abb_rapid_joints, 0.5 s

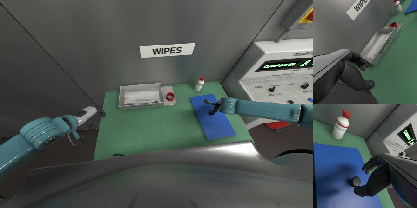R joints 43 69 -85 110 17 -71 117, 369 -424 73, 0 0 -100, 64 -77 0, 51, tips 15 13 124, 24 80 125, 7 80 125. L joints -12 61 -16 139 26 -56 34, 332 250 179, 9 -3 -100, -93 35 -9, 40, tips 15 -19 124, 24 -75 125, 7 -75 125. Torso joints 465. Base. Head -7 58. Camera 94 -8 667, 52 -6 -85, -12 -99 0
T_ROB_R: MoveAbsJ [42.6,69.2,-84.8,109.7,17.3,-70.7,116.7], vmax, fine, tool0;
T_ROB_R: g_MoveTo 51.5;
T_ROB_R: Set_thumb [15.1,13.2,124.3];
T_ROB_R: Set_index [23.7,79.6,125.4];
T_ROB_R: Set_middle [6.5,79.8,125.3];
T_ROB_L: MoveAbsJ [-12.4,61.1,-15.9,138.9,25.9,-55.8,34.4], vmax, fine, tool0;
T_ROB_L: g_MoveTo 40.4;
T_ROB_L: Set_thumb [15.1,-19.1,124.4];
T_ROB_L: Set_index [24.0,-74.6,125.1];
T_ROB_L: Set_middle [6.6,-74.5,125.4];
Set_torso [464.6];
Set_base [0.0,0.0,0.0];
Set_head [-7.0,58.3];

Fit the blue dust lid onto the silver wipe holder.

T_ROB_R: MoveAbsJ [42.1,65.3,-88.3,103.9,14.5,-67.9,120.1], vmax, fine, tool0;
T_ROB_R: g_MoveTo 34.1;
T_ROB_R: Set_thumb [15.3,21.6,124.3];
T_ROB_R: Set_index [23.7,69.8,125.5];
T_ROB_R: Set_middle [6.5,69.8,125.2];
T_ROB_L: MoveAbsJ [-12.4,61.0,-16.0,138.8,25.8,-55.7,34.4], vmax, fine, tool0;
T_ROB_L: g_MoveTo 40.6;
T_ROB_L: Set_thumb [15.0,-19.4,124.4];
T_ROB_L: Set_index [24.3,-74.4,125.2];
T_ROB_L: Set_middle [6.6,-74.8,125.5];
Set_head [-6.8,58.3];
